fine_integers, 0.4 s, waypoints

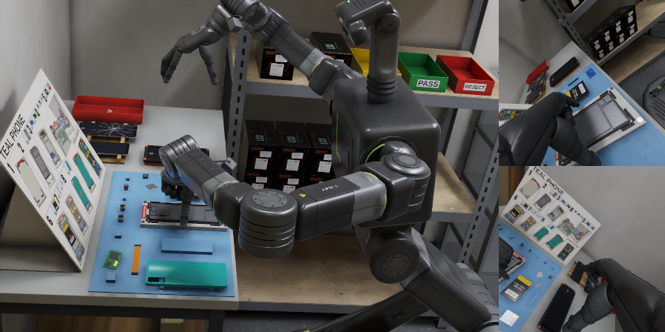R 451 -225 253, 0 0 -100, 100 0 0, 96, tips 15 -12 123, 21 106 124, 4 106 125, -13 107 122, -28 104 102. L 460 9 27, -1 0 -100, 4 100 0, 71, tips 15 12 123, 15 -105 124, 6 -43 74, -10 -40 65, -21 -39 60. Base. Camera 548 1324 886, -15 -86 -48, -99 11 11
45112,-22476,25308,-22194,-22188,19,9600,1492,-1204,12306,2112,10564,12424,393,10632,12533,-1256,10668,12163,-2815,10435,10223,45983,866,2702,-637,-31349,-68,7119,1466,1175,12294,1498,-10541,12376,612,-4347,7412,-1023,-4039,6543,-2125,-3887,5956,0,0,0

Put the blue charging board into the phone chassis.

45123,-22474,25309,-22191,-22186,21,9600,1492,-1200,12307,2112,10562,12425,393,10631,12533,-1256,10666,12164,-2815,10434,10224,45989,762,3688,-637,-31347,-69,5268,1466,-346,12409,1499,-9387,12593,614,-4362,7399,-1027,-4006,6574,-2054,-3900,5915,-8,1,0
